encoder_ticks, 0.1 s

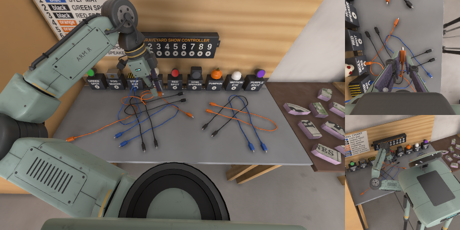R joints -76 98 66 112 -119 -100 51, 615 78 184, -3 -26 -97, -100 9 0, 13. Torso joints 617. Base. Head 1 53. Camera 230 2 539, 60 1 -80, 2 -100 0
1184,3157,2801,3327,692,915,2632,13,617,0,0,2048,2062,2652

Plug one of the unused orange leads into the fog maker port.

1113,3157,2824,3309,730,945,2538,0,618,0,0,2048,2062,2652
